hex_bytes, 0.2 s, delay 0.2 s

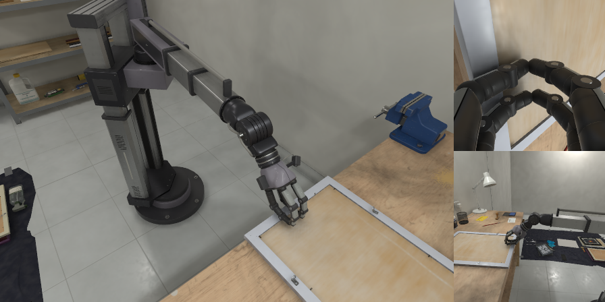R 170 602 434, 42 73 -54, 45 -68 -57, 0, tips 18 -6 147, 18 6 147, -18 9 147, -18 -4 144. Camera 635, 0 66 75, 100 0 0

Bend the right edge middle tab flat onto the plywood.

7FA7DB8428957FE7FEFF8800800800800800800800800800800800800
